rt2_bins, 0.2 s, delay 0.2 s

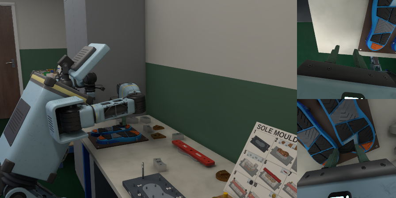R 489 44 70, -2 0 -100, 41 91 0, 51. L 362 251 124, 0 0 -100, -28 -96 0, 44. Base. Camera -315 -1472 584, 53 82 -21, 84 -55 -1

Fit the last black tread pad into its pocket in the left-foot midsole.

0 128 128 127 128 128 128 148 128 128 128 128 128 128 154 128 128 128
